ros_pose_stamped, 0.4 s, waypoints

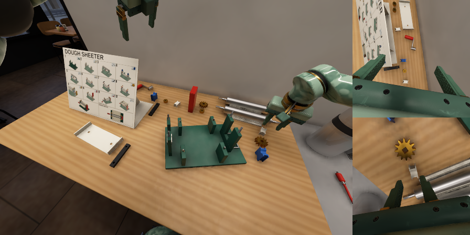R 536 -363 70, 13 -9 -99, 54 84 -1, 38. L 697 179 355, 42 32 -85, 80 -58 18, 110. Base. Head 5 47. Camera 194 6 444, 68 6 -73, 8 -100 0
right_pose: {position: {x: 0.5359, y: -0.3630, z: 0.0703}, orientation: {x: 0.280, y: 0.957, z: -0.026, w: 0.076}}
right_gripper: {position: 0.0377}
left_pose: {position: {x: 0.6972, y: 0.1793, z: 0.3545}, orientation: {x: -0.845, y: -0.459, z: -0.270, w: 0.041}}
left_gripper: {position: 0.1100}
base: {forward: 0.0000, left: 0.0000, turn_left: 0.000}
head: {pan: 0.081, tilt: 0.815}

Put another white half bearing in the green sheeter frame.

right_pose: {position: {x: 0.5360, y: -0.3633, z: 0.0669}, orientation: {x: 0.280, y: 0.957, z: -0.025, w: 0.077}}
left_pose: {position: {x: 0.6970, y: 0.1793, z: 0.3547}, orientation: {x: -0.845, y: -0.459, z: -0.271, w: 0.041}}
base: {forward: 0.0002, left: 0.0000, turn_left: 0.000}
